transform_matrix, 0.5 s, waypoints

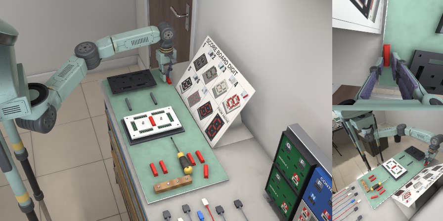R 832 267 40, 0 0 -100, -99 -13 0, 20. Base. Camera 333 -1082 1115, 26 69 -67, 94 -34 0
matrix: 0.126 -0.992 0.002 0.832 -0.992 -0.126 -0.002 0.267 0.002 -0.002 -1.000 0.040; gripper: 0.020
base: 0.000 0.000 0.000

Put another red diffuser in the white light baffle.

matrix: 0.126 -0.992 0.002 0.833 -0.992 -0.126 -0.002 0.267 0.002 -0.002 -1.000 0.040; gripper: 0.008
